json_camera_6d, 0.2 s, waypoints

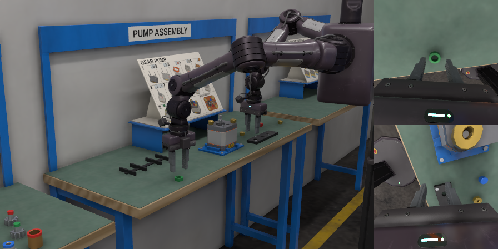R 284 22 1966, -1 97 26, -68 -20 71, 39. L -27 147 1579, -1 97 26, 79 -15 59, 43. Base. Camera 1444, 1 -97 -26
{"right": {"position": [0.284, 0.022, 1.966], "rotation": [-0.732, 0.169, -0.659, -0.681, -0.197, 0.706], "gripper": 0.039}, "left": {"position": [-0.027, 0.147, 1.579], "rotation": [-0.615, -0.206, 0.761, 0.789, -0.155, 0.595], "gripper": 0.043}, "base": [0.000, 0.000, 0.000]}

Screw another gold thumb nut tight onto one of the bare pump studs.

{"right": {"position": [0.283, 0.021, 1.973], "rotation": [-0.718, 0.173, -0.674, -0.696, -0.192, 0.692], "gripper": 0.039}, "left": {"position": [-0.027, 0.147, 1.579], "rotation": [-0.615, -0.207, 0.761, 0.789, -0.155, 0.595], "gripper": 0.043}, "base": [0.000, 0.000, 0.000]}
